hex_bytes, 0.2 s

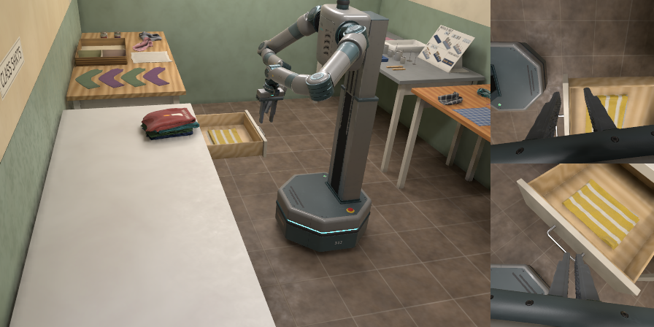R 154 999 2426, -37 84 -39, -78 -5 63, 11. L 143 926 2124, -7 99 9, -93 -3 -38, 45. Base. Camera 1805, 2 49 87, 100 -4 0

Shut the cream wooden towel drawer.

79773C85E7508DF91AFAA8957817BE81D7E47C4A68800800800
